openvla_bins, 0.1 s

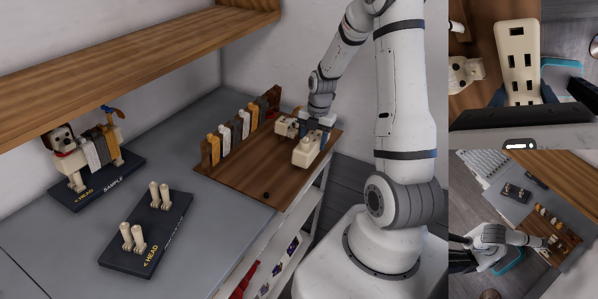R 298 -22 1085, 2 80 60, 82 32 -47, 58. Base. Camera 699, -2 -80 -60

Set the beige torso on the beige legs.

114 133 116 128 126 127 106 128 128 128
